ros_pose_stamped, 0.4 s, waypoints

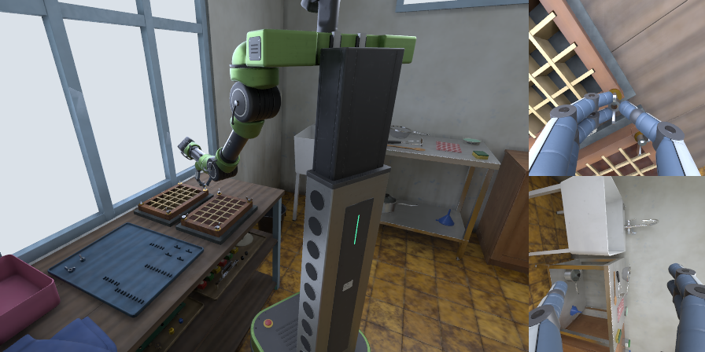R 432 -609 306, 65 -71 -28, 19 -21 96, 126, tips 0 -75 146, 12 74 147, -12 74 147. L 658 228 94, 1 0 -100, -9 -100 -1, 6, tips 0 12 146, 12 -12 147, -12 -12 147. Base. Camera -654 619 721, 79 -46 -40, -51 -86 -1
right_pose: {position: {x: 0.4324, y: -0.6095, z: 0.3058}, orientation: {x: 0.746, y: 0.287, z: 0.217, w: 0.560}}
right_gripper: {position: 0.1261}
right_thumb: {thumb_x: 0.0000, thumb_y: -0.0749, thumb_z: 0.1456}
right_index: {index_x: 0.0115, index_y: 0.0737, index_z: 0.1467}
right_middle: {middle_x: -0.0115, middle_y: 0.0737, middle_z: 0.1467}
left_pose: {position: {x: 0.6584, y: 0.2282, z: 0.0939}, orientation: {x: -0.999, y: 0.045, z: -0.007, w: 0.002}}
left_gripper: {position: 0.0064}
left_thumb: {thumb_x: 0.0000, thumb_y: 0.0115, thumb_z: 0.1456}
left_index: {index_x: 0.0115, index_y: -0.0125, index_z: 0.1467}
left_middle: {middle_x: -0.0115, middle_y: -0.0115, middle_z: 0.1469}
base: {forward: 0.0000, left: 0.0000, turn_left: 0.000}

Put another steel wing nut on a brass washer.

right_pose: {position: {x: 0.4325, y: -0.6096, z: 0.3057}, orientation: {x: 0.746, y: 0.287, z: 0.217, w: 0.561}}
right_index: {index_x: 0.0115, index_y: 0.0736, index_z: 0.1468}
right_middle: {middle_x: -0.0115, middle_y: 0.0736, middle_z: 0.1468}
left_pose: {position: {x: 0.6584, y: 0.2279, z: 0.0851}, orientation: {x: -0.999, y: 0.045, z: -0.004, w: 0.007}}
left_gripper: {position: 0.0000}
left_thumb: {thumb_x: 0.0000, thumb_y: 0.0060, thumb_z: 0.1431}
left_index: {index_x: 0.0115, index_y: -0.0070, index_z: 0.1449}
left_middle: {middle_x: -0.0115, middle_y: -0.0072, middle_z: 0.1453}
